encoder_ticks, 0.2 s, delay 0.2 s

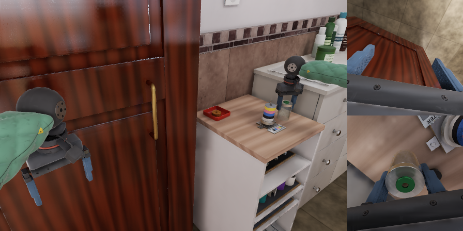R joints 118 78 -114 89 -84 93 -138, 712 -716 62, 0 1 -100, 53 85 1, 57. L joints 111 55 -97 103 -76 97 -131, 751 313 171, 0 0 -100, 0 100 0, 110. Torso joints 443. Base. Camera 244 397 596, 67 -57 -47, -65 -76 -1
3390,2935,748,3060,1088,3102,476,57,3316,2671,944,3226,1186,3153,556,110,443,0,0,2048

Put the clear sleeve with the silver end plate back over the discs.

3396,2933,755,3056,1091,3116,475,54,3316,2672,944,3226,1186,3153,556,110,443,0,0,2048
